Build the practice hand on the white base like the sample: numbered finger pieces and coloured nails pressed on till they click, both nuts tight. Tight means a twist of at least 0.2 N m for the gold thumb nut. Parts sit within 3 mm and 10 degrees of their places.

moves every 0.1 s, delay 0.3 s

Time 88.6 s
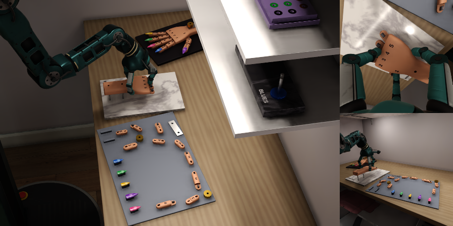C546 R473825602500600500401500483077t500453652i541523652m461523652e405770558

R500505500i470487491
R500505500i470487491
R500504500i470487491
R500505500i470487491
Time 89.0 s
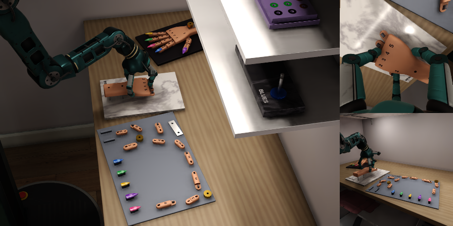C546 R473827602500600500401500483077t500453652i541523652m461523652e405770558

R500505500i470487491
R500505500i470487491
R500505500i470487491
R500505499i470488491
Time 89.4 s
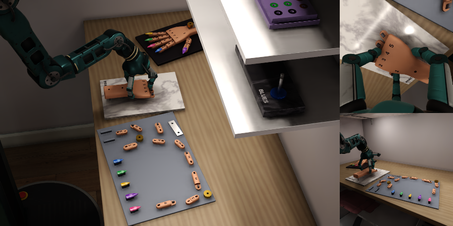C546 R473830602500600500401500483077t500453652i541523652m461523652e405770558

R500504500i470488491
R500505500i470488491
R500505500i470488491
R500505500i470488491
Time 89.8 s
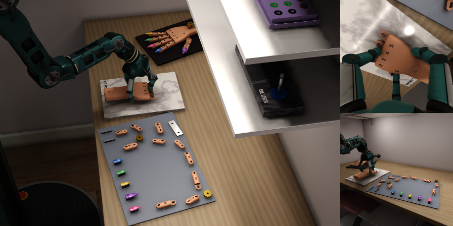C546 R473832602500600500401500483077t500453652i541523652m461523652e405770558

R500504500i470488491
R500504500i470488491
R500503500i470488491
Ri470488491m529483491
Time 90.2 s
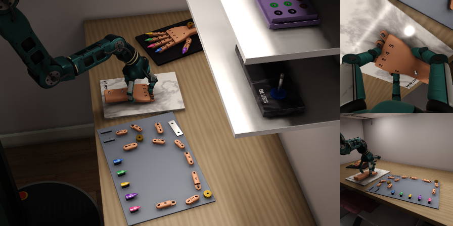C546 R473835602500600500401500483077t500453652i541523652m461523652e405770558

Ri470488491
Ri470488491
Rt500517497i477490494m522487494
Rt500506499i492497499m508496499
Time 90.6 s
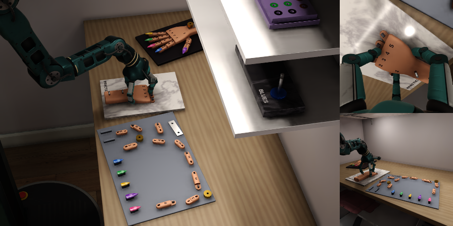C546 R473836602500600500401500483077t500453652i541524652m461523652e405770558

Rt500499500i501500500m499500500
Rt500499500
Rt500498500i501501500m499501500
Rt500498500i501501500m498501500
Rt500495500i504502500m495503500
Ri504502500m494503500
Rt500498500m494503500
Ri501501500m496503500
R500499500
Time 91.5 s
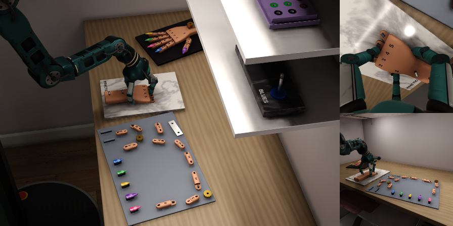C546 R473836602500600500401500483086t500448652i545526652m457525652e405770558

R500495500
R500489500m501500500
R500486500m502499500
R500486499t500503500i497498500
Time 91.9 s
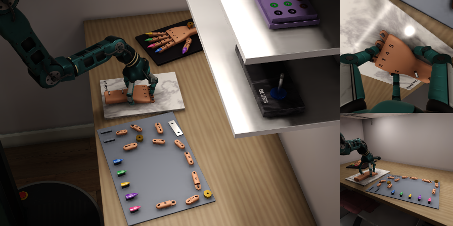C546 R473835602499600500401500483092t500446652i546527652m452528652e405770558

R503487494500502500500t500509500i493496500m507496500
R507488487499504500500t500512500i489494500m510494500
R515492472499508500500t500512500i490494500m510494500
R522497458499512499500t500512500i490494500m510494500
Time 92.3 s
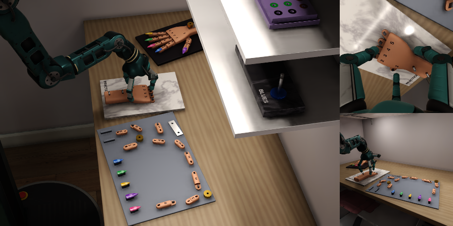C546 R473830602500600501401500483091t500447652i546527652m453527652e405770557

R525500451498514499500t500512500i490494500m510494500
R526500449498515499500t500511500i490494500m511494500
R526501450498515499500t500504500i496498500m510494500
R524504455499514499500t500503500i496498500m505497500
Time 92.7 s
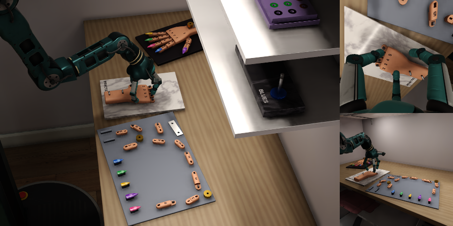C546 R479827591500600500400500495064t500461652i535520652m463521653e405770555

R518507466499510499500t500501500i499499500m501499500
R512510477499506500500t500505499i494497498m504498498
R506509489499503500500t500501500i498499500m501499500
R502507497t500502499i497498499m504498499
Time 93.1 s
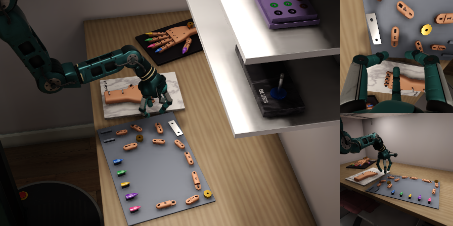C546 R491828567501600498402501519043t500471652i526515652m475515653e411769551

Rt500504499i495497499m507496498
Rt500499501i501500501m499500501
Rt500498501
hold
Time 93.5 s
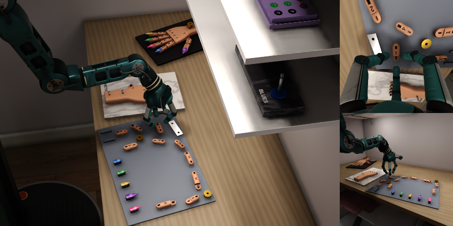C546 R493832563500600497403501523036t500474652i523513652m477513652e412769551

Rm498501500
hold
R500501500
R500506500
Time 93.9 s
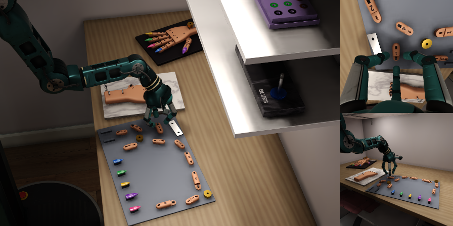C546 R493832563501600497403501523039t500473652i524514653m476514653e412769551

R500511501500501499500
R500512501
R499511500
R500509500
R500507500
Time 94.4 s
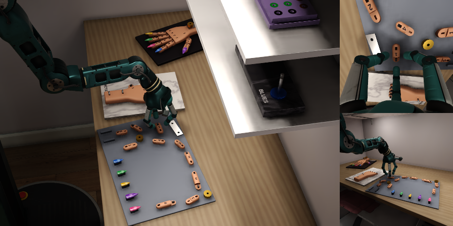C546 R493835563501600497403502524039t500473652i524514653m476514652e412769551

R500504500
hold
R500500500
Rt500503500i497498500m502499500
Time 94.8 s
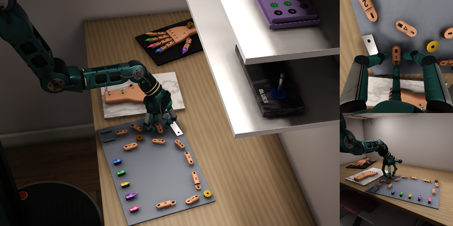C546 R493838563501600497403502524039t500473652i524514653m476514652e413769551

Rt500505500i495497500m504498500
hold
Rt500505500i495497500m504498500
Rt500505500i495497500m504498500
Rt500505500i495497500m504498500
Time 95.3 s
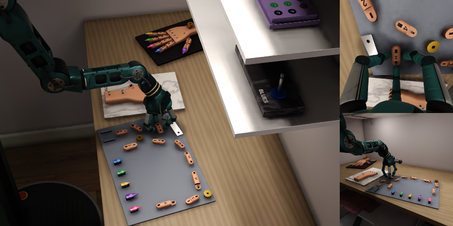C546 R493839563501600497403502524033t500476652i521512653m478513652e413769551

Rt500500499i499499500m502499500
Rt500503498i495497497m504498498
Rt500506497i492495495m507496496
hold
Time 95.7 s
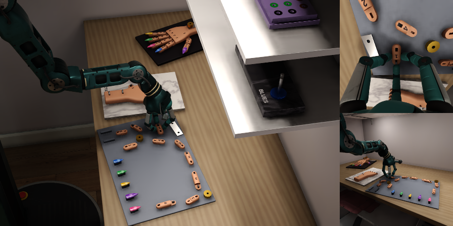C546 R493838563501600497403502524025t500480653i517510653m481511653e413769551

R500500500i493496497m505497498
R500496500m503498499
R500491500i494496497
R500486500i494496497
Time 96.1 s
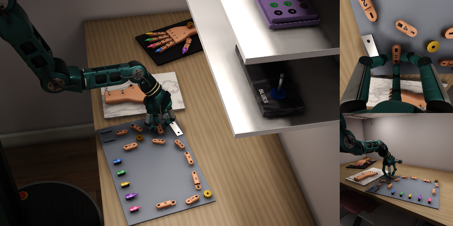C546 R493838563501600497403502524022t500480652i516509652m484509651e413769551

R500484500
R500489500
Ri494495497
Ri494495497m502498499
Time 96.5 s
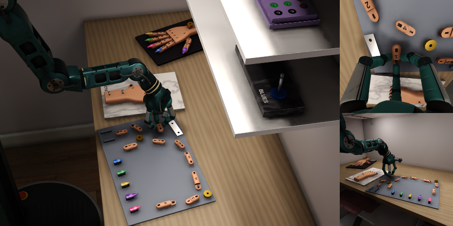C546 R493834563502600497403502524022t500480652i516509652m484509651e412769551

Ri494495497m502498499
R500498501i494495497m502498499
R498490505500502500500i494494497m502498499
R495482511501505499500i494494497m502498499
R489483525503512498500i494494497m502498499
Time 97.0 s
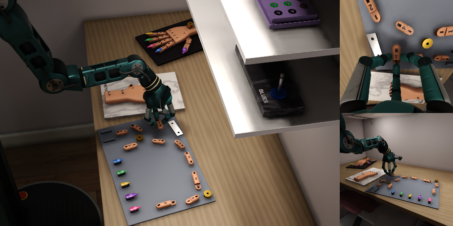C546 R493832563501600497403502524022t500480652i516509652m484509651e412769551

R483488539505518498500i494494497m502498499
R480494548506521498500i494494497m502498499
R479498551506522498500i494494497m502498499
R479500550506523498500i494494497m502498499
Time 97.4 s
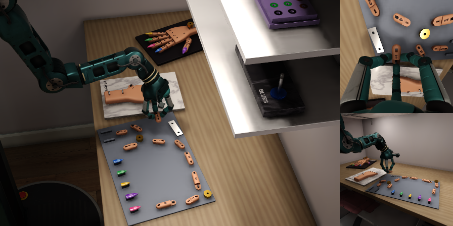C546 R490826571503600500407503536022t500480652i516509652m484509651e410769554

R480500551507523499500i494494497m502498500
R479501551508523500500i494494497m501498500
R479501550508523500500i494493496m501498499
R481505547508521500500i494493497m501498499
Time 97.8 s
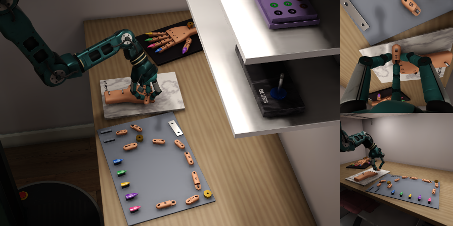C546 R481825593508599507424502565022t500480652i516509652m484509651e410767562

R484509541507518500500i494493497m501498499
R489513527505512500500i495493497m501498499
R495515513503506500500i495493496m501498499
R498512504i495493496m501498499
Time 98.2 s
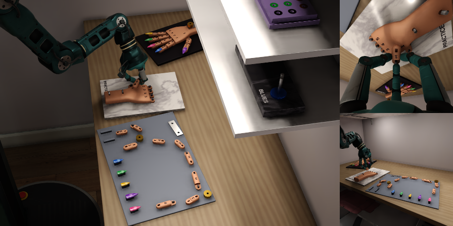C546 R473826615513598514449494586022t500480652i516509652m484509651e413763573

R500507500i495493497m501498500
Ri495493497m500498500
Ri495493497m500498500
R500500500i495493497m500498500
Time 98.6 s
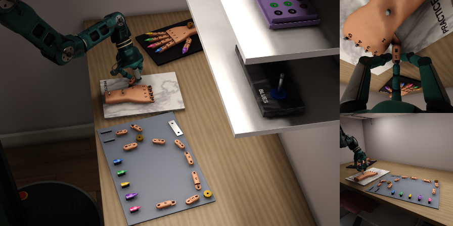C546 R470832620514598516456491589022t500480652i516509652m484509651e414762576

Ri495493497m500498500
Ri494493497m500498500
Rt500504499i496495498m498499500
Rt500503499i497496498m498499500
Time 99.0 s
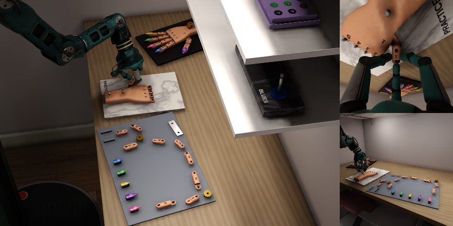C546 R470832620514598517456491589022t500480652i516509652m484509652e414762576

Rt500504498i497496498m498499500
Rt500504498i496496498m502499499
R500500500501501499500i496496498
R499500501i496496498
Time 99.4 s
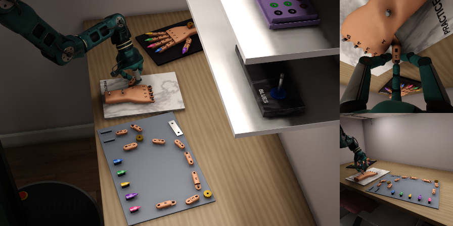C546 R470832620514598517456491589023t500480652i516509652m483510652e414762576

R499501501t500504499i497496498m500500499
R500502500i497496498
R500503500i496495498m501499500
R500503500i496495498m501499500
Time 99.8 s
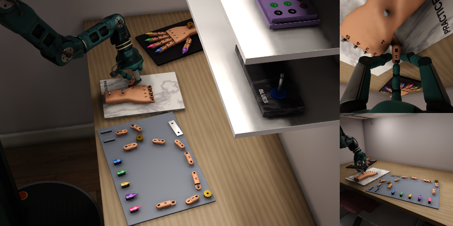C546 R470833620515597517457491590022t500480652i516510652m484509651e413762576

R500502500i496495498
R500501500i496495498
Ri496495498
Ri496495498
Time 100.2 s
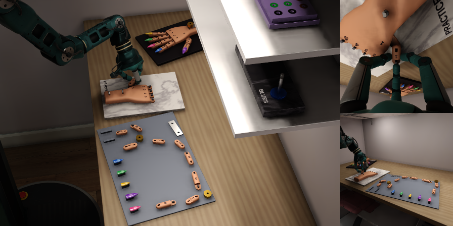C546 R470834620515597517457491590022t500480652i516510652m484509651e413762576

Ri496495498
Ri496495498
Ri497497499
Rt500501500i499499500m500499500
Rt500499500i501500500m499500500
Rt500498500m498501500
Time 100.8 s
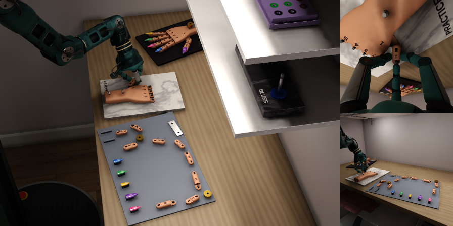C546 R470834620515597517457491590022t500480652i517510653m484509651e413762576

Rt500498500i502501499
hold
R500499500
R500496500i502501500
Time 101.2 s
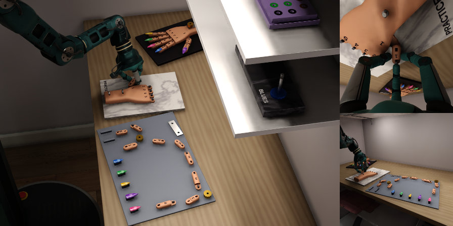C546 R470834620515597517457491590025t500478653i518510653m483510651e413762576

R500493500m499501501
R500491500
R500491499t500499500m498501501
R499495499499501501500
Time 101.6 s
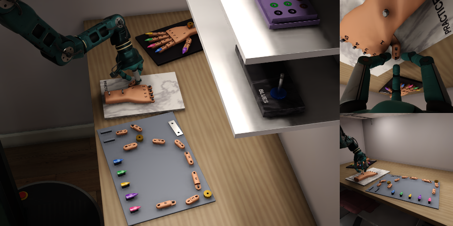C546 R470832620515597517457491590028t500478653i520511652m482511652e413762576

R498498497498501502500t500504500i498499500m502499500
R498499497497500503500t500506500i496498500m504498500
R498500496496500504500
R497501495495501504500t500506500i496498500m504498500
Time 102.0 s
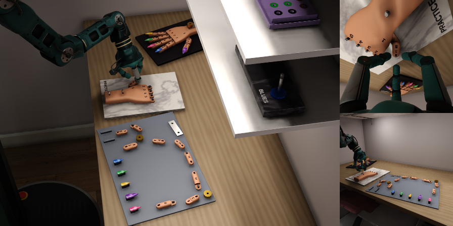C546 R470830620514598516458491590029t500478653i520512652m481511652e413762576

R497502494494501505500t500506500i496498500m504498500
R497502494494501505500t500506500i496498500m504498500
R497502495495501504500t500506500i496497500m504498500
R498503497497501503500t500506500i496497500m504497500
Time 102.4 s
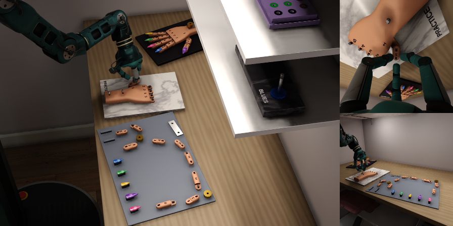C546 R468830618509599510459494591019t500484653i516509652m485509652e415761577

R498504497498500502500t500506500i496497500m504497500
R499503498t500505500i495497500m505497500
Ri495497500m505497500
Ri495497499m505497499
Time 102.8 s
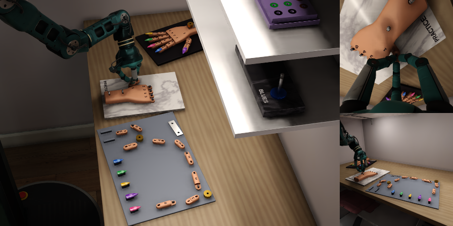C546 R467832615503600503460498592005t500493653i511506653m490506653e418758580

Rt500502499i498499499m503499499
Rt500506497i494497497m506496497
R501501500
R501503500t500505497m506496496
R500504500
R500504500i495497497
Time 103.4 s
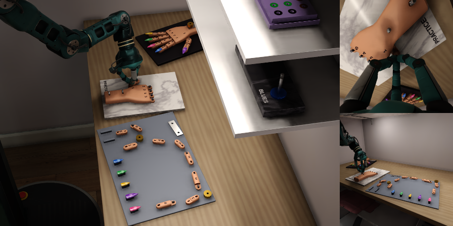C546 R467832615503600503460498591000t500494654i508505653m492505654e418758580

R500503500500497500500
R500503499500495500500
R500502499500496500500
hold
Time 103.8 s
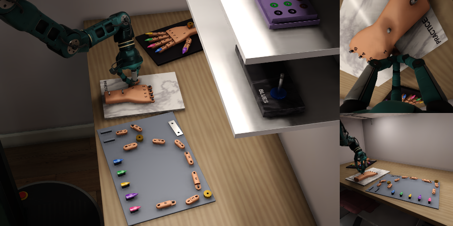C546 R467833615503600503459498591000t500494653i508504653m492504653e418758581

hold
R500503500
R499505499
R499508499
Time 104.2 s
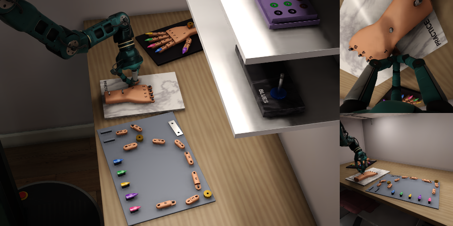C546 R467833615503600503455498589000t500494653i508504653m492504653e417759580

R498511499
R498513498
R498516498
R498517497
R497518497
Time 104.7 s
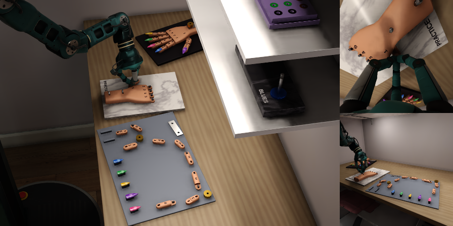C546 R467833615503600504455498589000t500494653i508504652m492504653e417758580

hold
hold
R502500501t500506498i493496497m508496497
R501497500m508496496
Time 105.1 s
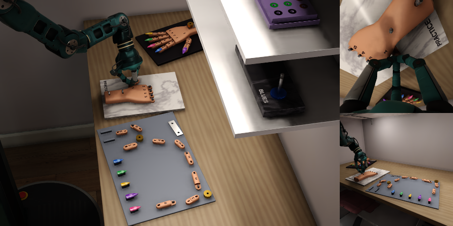C546 R467834615504600504455498589000t500495652i508504652m492504652e418758580

R501487498499501501500t500501498i498499497m503498497
R499478491500503500500t500490499i507504499m493504499
R501476473500509500500t500482500i513508500m487508500
R503483454499515500500t500483500i513507501m487508501
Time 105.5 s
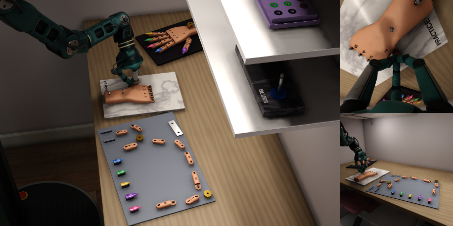C546 R468833615502600503455498589000t500494653i508504653m493504653e417759579

R506492444499519500500
R507498442499520500500
R506501442499521498500t500499500
R504502442500521496500
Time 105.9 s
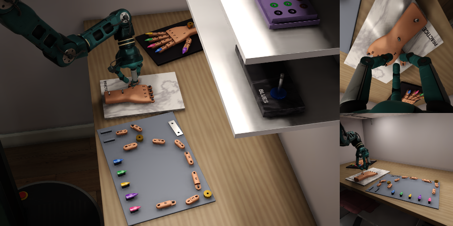C546 R468824604503600502467499594024t500479653i517510652m483510652e415763572

R504505445500519498500
R504509450498517500500
R504514467497511502500
R502517484498506503500
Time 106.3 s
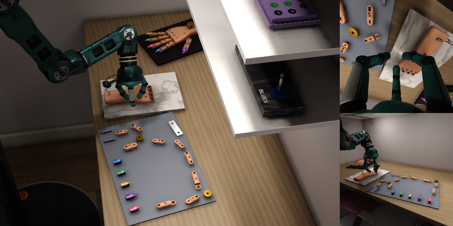C546 R470824579506600501498499600033t500475652i521512652m479512653e411768559

R502512495499502502500
R500507500
hold
R500501500500500500500
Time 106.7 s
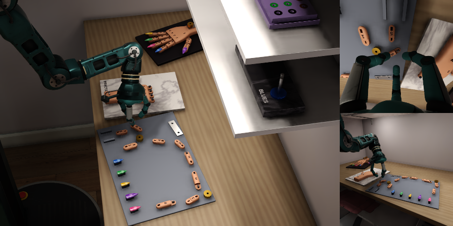C546 R472830563503600498516501599033t500475652i521512652m479512653e413768555

hold
R501500500
hold
hold
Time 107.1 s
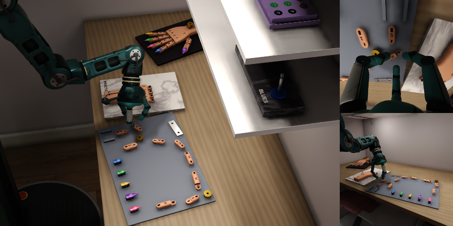C546 R471831563503600498516502599033t500475652i521512652m479512653e413768555

R499505500
R499511500
R499513500
R500512500500499500500
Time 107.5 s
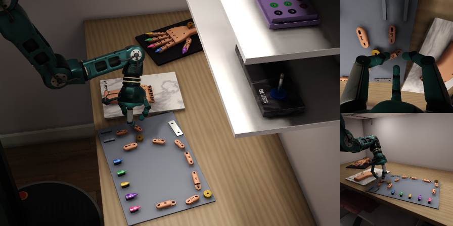C546 R472832563503600498516502599033t500475652i521512652m479512653e413768555

R500510500
R500507500
hold
R499501500
